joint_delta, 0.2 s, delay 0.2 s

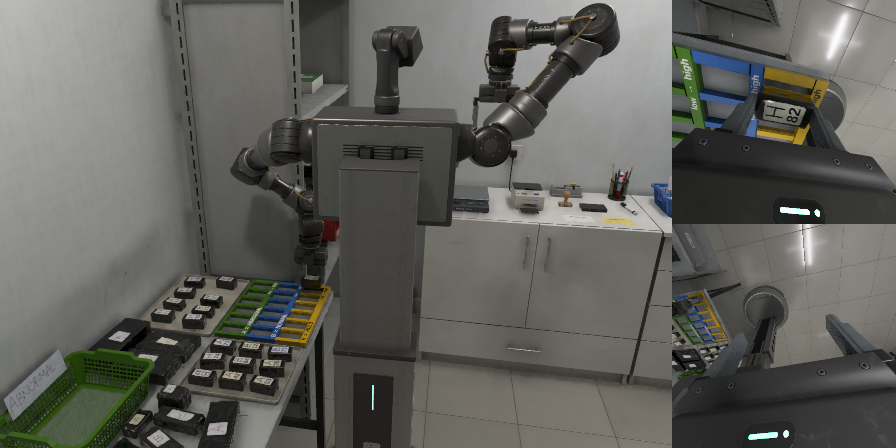R joints -16 137 55 132 -73 50 170, 339 -307 1389, 0 0 -100, 0 -100 0, 110. L joints 62 38 -115 103 -52 -30 -33, 363 275 817, 0 0 -100, -5 -100 0, 71. Torso joints 905. Base. Camera -1336 -99 1729, 91 15 -37, 16 -99 -1

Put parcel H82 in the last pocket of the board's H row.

L469487497449539502460498 B500500500
